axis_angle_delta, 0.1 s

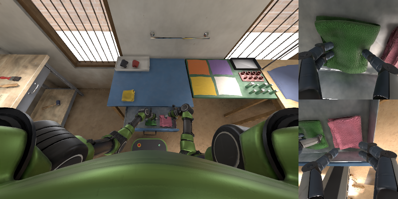R 365 -194 787, 0 9 -100, -1 -100 -9, 46, tips 0 -32 146, 12 31 146, -12 31 146. L 378 -20 672, 0 2 -100, -1 -100 -2, 64, tips 0 41 145, 12 -40 146, -12 -40 146. Base. Head 0 63. Camera 95 -1 1705, 45 0 -89, 0 -100 0

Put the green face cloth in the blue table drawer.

right gripper: 4.6; thumb: 0.0 0.0 0.0; index: 0.0 0.0 0.0; middle: 0.0 0.0 0.0
left position: -0.1 0.1 -0.3; rotation: -0.95 0.30 -0.08 0.3; gripper: 7.8; thumb: 0.0 0.8 0.0; index: 0.0 -0.7 0.0; middle: 0.0 -0.7 0.0
base: 0.0 0.0 0.0
head: 0.1 0.0
